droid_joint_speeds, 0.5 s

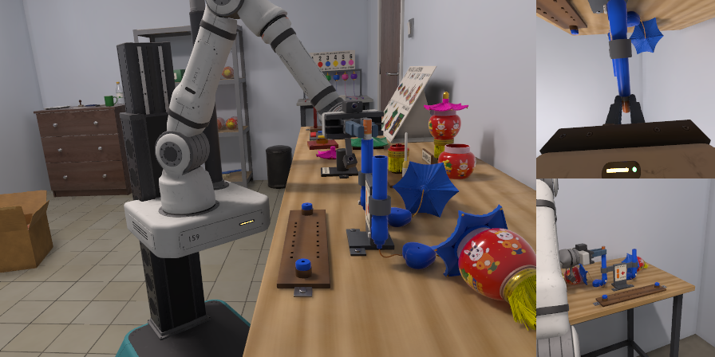R joints -36 20 125 -110 77 -32, 589 126 174, 86 -51 0, 51 86 -1, 13. Torso joints 327. Base. Camera 1089 -415 287, -81 53 -25, 56 82 -6

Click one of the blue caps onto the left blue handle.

[0.00, 0.00, 0.00, 0.00, 0.00, 0.00, 0.75, 0.000, 0.000, 0.000, 0.000]
